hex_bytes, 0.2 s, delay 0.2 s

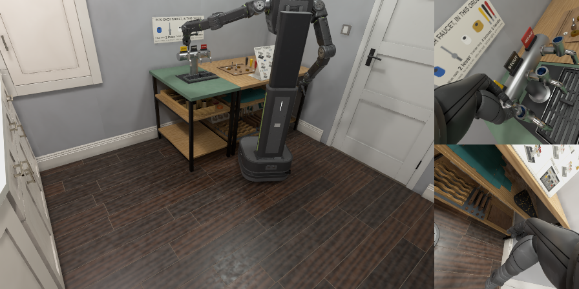R 788 794 2114, 19 98 -5, -23 10 97, 81, tips 13 -10 103, 18 89 104, 3 90 105, -11 90 102, -24 88 86. L -218 488 2217, 3 100 -1, 18 -1 -98, 0, tips 13 -30 104, 14 -46 105, 5 -38 54, -9 -35 49, -18 -35 44. Base. Camera 1515, 3 55 84, 100 -5 0

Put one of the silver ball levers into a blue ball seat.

8008008008008008000008008008008008008008008008008008008008008008008027FE81C800800800FFC800800800800800800800800800800800800800800800800800800
